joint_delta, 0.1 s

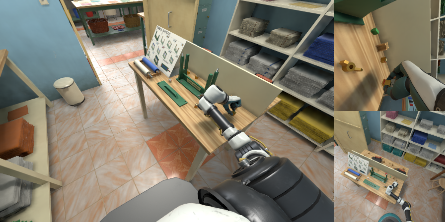R joints 8 42 87 -13 -105 50, 312 -618 57, -53 -26 -80, 30 -95 11, 4, tips 15 33 124, 16 59 125, 7 44 66, -10 40 58, -21 40 53. Torso joints 354. Base. Head -29 47. Camera 76 -44 613, 57 -32 -75, -48 -88 1

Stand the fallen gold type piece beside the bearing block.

R476494558497471604496t501512496i502489496m500500497r500501498l500501498 B500500500
